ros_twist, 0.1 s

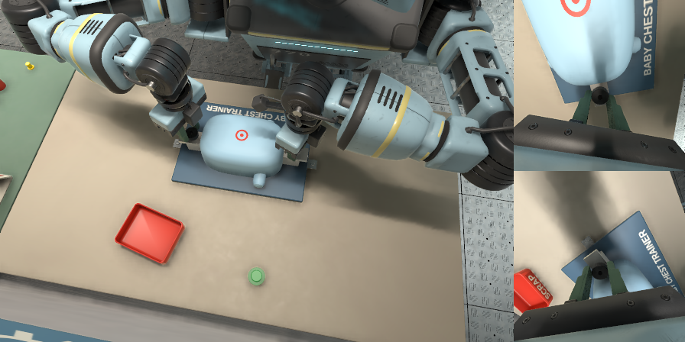R 352 -248 78, 1 0 -100, -91 42 -1, 29. L 359 -5 75, 0 1 -100, -91 42 0, 28. Base. Camera 692 -25 741, -37 -8 -92, -17 99 -2

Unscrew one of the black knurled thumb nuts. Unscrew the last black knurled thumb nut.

right_twist: {linear: {x: 0.012, y: -0.003, z: 0.003}, angular: {x: 0.01, y: 0.01, z: 2.06}}
right_gripper: {position: 0.019}
left_twist: {linear: {x: -0.018, y: 0.004, z: 0.000}, angular: {x: -0.01, y: 0.00, z: 2.08}}
left_gripper: {position: 0.019}
cmd_vel: {linear: {x: 0.000, y: 0.000}, angular: {z: 0.00}}
